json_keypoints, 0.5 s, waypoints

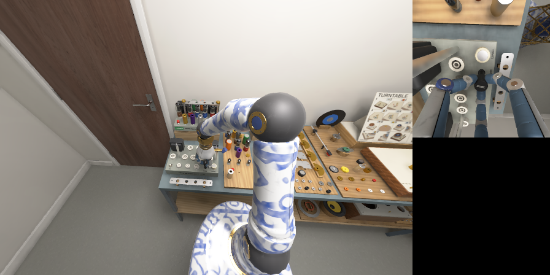R 416 180 969, 0 0 -100, -88 48 0, 18, tips 0 -17 146, 14 8 146, -16 9 146. Base. Head 3 48. Camera 19 156 1613, 67 4 -74, 5 -100 0
{"arm": {"points": [415.8, 179.8, 1088.9, 432.7, 170.6, 968.9, 399.5, 188.8, 968.8], "thumb": [0.0, -16.7, 145.7], "index": [14.0, 8.2, 145.8], "middle": [-15.6, 8.8, 145.8]}, "base": [0.0, 0.0, 0.000], "head": [0.055, 0.837]}

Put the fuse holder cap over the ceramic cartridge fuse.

{"arm": {"points": [415.1, 179.8, 1077.5, 425.7, 174.2, 957.5, 405.3, 185.4, 957.5], "thumb": [0.0, 3.1, 134.6], "index": [-9.3, -7.4, 128.8], "middle": [9.6, -4.8, 128.8]}}
